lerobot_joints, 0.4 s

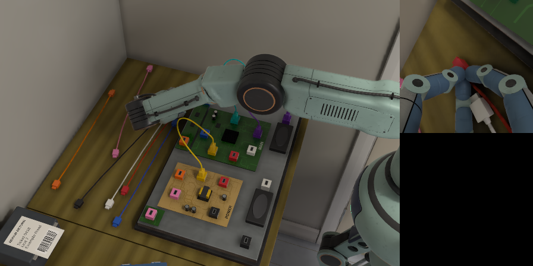R joints -3 76 47 -56 72 -62, 645 -168 833, -4 -79 -61, -9 61 -78, 2, tips 0 -10 147, 8 2 147, -8 0 146. Torso joints 306. Base. Camera 246 785 1907, 21 -61 -76, -95 -33 0
{"j1.pos": -2.5, "j2.pos": 76.1, "j3.pos": 46.6, "j4.pos": -56.2, "j5.pos": 71.6, "j6.pos": -62.4, "grip.pos": 1, "thumb_x.pos": 0.0, "thumb_y.pos": -10.1, "thumb_z.pos": 147.1, "index_x.pos": 8.2, "index_y.pos": 2.1, "index_z.pos": 146.7, "middle_x.pos": -7.9, "middle_y.pos": 0.2, "middle_z.pos": 146.1, "t1.pos": 305.8, "forward.pos": 0.0, "left.pos": 0.0, "turn_left.pos": 0.0}

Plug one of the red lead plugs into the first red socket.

{"j1.pos": -2.3, "j2.pos": 73.3, "j3.pos": 49.0, "j4.pos": -56.0, "j5.pos": 71.7, "j6.pos": -62.9, "grip.pos": 0, "thumb_x.pos": 0.0, "thumb_y.pos": -3.0, "thumb_z.pos": 143.7, "index_x.pos": -0.3, "index_y.pos": -0.3, "index_z.pos": 142.7, "middle_x.pos": -0.2, "middle_y.pos": 0.1, "middle_z.pos": 143.1, "t1.pos": 305.8, "forward.pos": 0.2, "left.pos": 0.0, "turn_left.pos": 0.0}
